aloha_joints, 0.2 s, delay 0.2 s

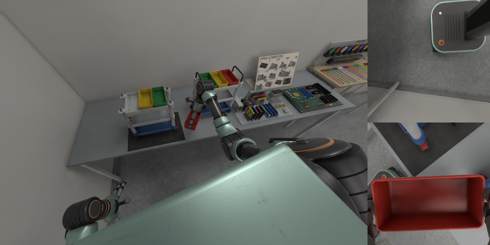R joints 24 13 83 24 -106 46, 541 -278 189, 1 20 -98, 71 -69 -13, 126, tips 0 -82 141, 12 81 143, -12 82 143. L joints -36 8 134 16 -96 0, 234 216 137, 3 -16 -99, -99 11 -5, 126, tips 0 102 126, 12 -102 129, -12 -101 130. Torso joints 829. Base. Head -23 55. Camera 118 -28 828, 53 -22 -82, -39 -92 0
[-0.621, 0.138, 2.346, 0.273, -1.669, 0.006, 1.00, 0.000, 0.102, 0.126, 0.012, -0.102, 0.129, -0.012, -0.101, 0.130, 0.427, 0.222, 1.442, 0.419, -1.858, 0.810, 1.00, 0.000, -0.082, 0.141, 0.012, 0.081, 0.143, -0.012, 0.082, 0.143, 0.829, 0.000, 0.000, 0.000, -0.402, 0.960]

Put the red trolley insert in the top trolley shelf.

[-0.623, 0.139, 2.347, 0.274, -1.667, 0.006, 1.00, 0.000, 0.101, 0.126, 0.012, -0.102, 0.129, -0.012, -0.101, 0.129, 0.739, 0.149, 1.142, 0.338, -1.906, 0.552, 1.00, 0.000, -0.069, 0.147, 0.012, 0.073, 0.146, -0.012, 0.071, 0.147, 0.829, 0.000, 0.000, 0.000, -0.401, 0.960]
